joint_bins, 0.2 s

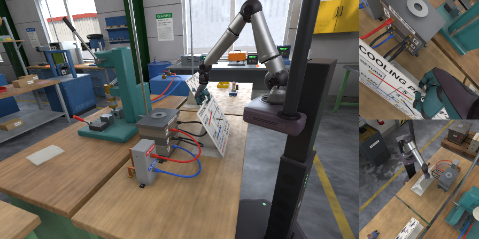R joints -5 27 8 111 -2 35 -18, 433 89 239, -43 -26 -86, 74 45 -50, 0, tips 18 34 107, 20 51 107, 6 45 63, -10 42 56, -22 42 51. Torso joints 861. Base. Camera -277 968 664, 67 -61 -42, -69 -72 -6

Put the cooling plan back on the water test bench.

128 128 128 128 128 128 128 45 127 116 127 127 142 127 128 127 132 128 128 131 127 129 130 128 128 128 128
